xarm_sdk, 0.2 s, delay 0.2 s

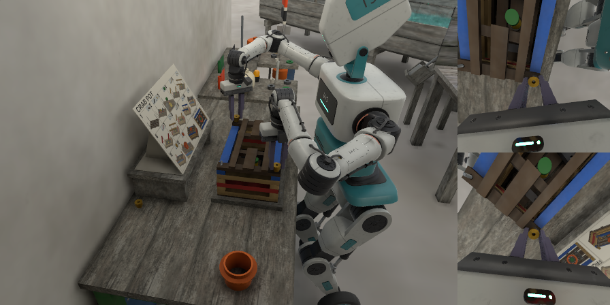R 450 -220 187, 0 0 -100, 94 34 0, 29. L 334 140 187, 0 0 -100, -100 -9 0, 29. Base. Camera 548 1055 900, -4 -81 -58, -100 5 -1
right.set_servo_cartesian([450.5, -219.6, 186.9, -179.9, 0.1, 109.9])
right.set_gripper_position(192)
left.set_servo_cartesian([333.5, 139.6, 186.8, 179.9, -0.1, -84.6])
left.set_gripper_position(190)
base.move(0.0, 0.0, 0.0)

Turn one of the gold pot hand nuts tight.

right.set_servo_cartesian([449.9, -218.7, 184.8, -179.9, 0.1, 59.7])
right.set_gripper_position(90)
left.set_servo_cartesian([333.6, 139.5, 184.8, 179.9, -0.1, -135.0])
left.set_gripper_position(101)
